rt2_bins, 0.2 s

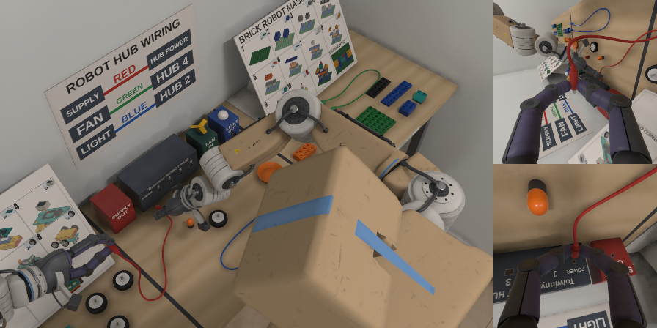R 566 -81 44, 60 19 -78, -4 98 20, 6, tips 0 -11 145, 0 12 146. L 464 121 241, 1 -91 -41, 3 41 -91, 6, tips 0 11 146, 0 -12 146. Base. Camera -90 300 1152, 43 -45 -78, -73 -69 -1

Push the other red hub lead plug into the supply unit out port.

0 134 128 128 128 128 128 255 128 128 128 128 128 128 128 128 128 128 128 128 255 128 128 128 128 128 128 128 128 128
